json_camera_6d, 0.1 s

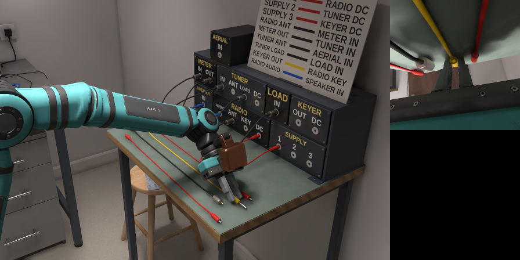R 109 182 1136, 42 88 -23, 82 -26 50, 13. Camera 688, -1 -89 -45
{"arm": {"position": [0.109, 0.182, 1.136], "rotation": [-0.382, 0.401, 0.833, 0.825, -0.258, 0.503], "gripper": 0.013}}

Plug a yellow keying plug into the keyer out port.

{"arm": {"position": [0.109, 0.180, 1.135], "rotation": [-0.382, 0.401, 0.833, 0.825, -0.258, 0.503], "gripper": 0.000}}
